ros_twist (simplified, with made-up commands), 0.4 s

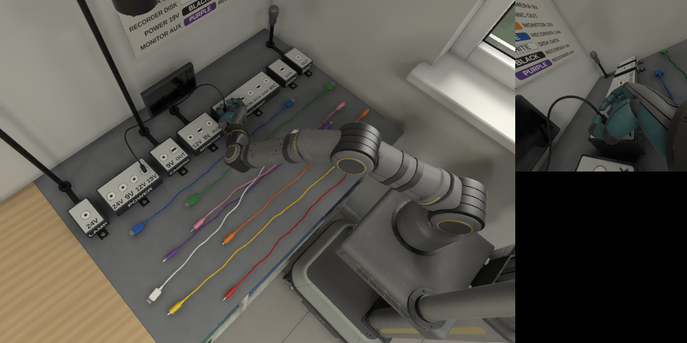R 690 119 868, 97 1 -23, -1 -100 -6, 5, tips 15 27 90, 15 52 91, 6 36 60. Base. Camera 205 499 1655, 29 -34 -90, -70 -72 5

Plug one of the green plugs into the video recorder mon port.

twist: {linear: {x: -0.044, y: 0.000, z: 0.021}, angular: {x: 0.00, y: 0.00, z: 0.00}}
gripper: {position: 0.016}
thumb: {thumb_x: -0.002, thumb_y: -0.023, thumb_z: 0.003}
index: {index_x: -0.002, index_y: 0.023, index_z: 0.000}
middle: {middle_x: -0.002, middle_y: -0.001, middle_z: 0.005}
cmd_vel: {linear: {x: 0.000, y: 0.000}, angular: {z: 0.000}}
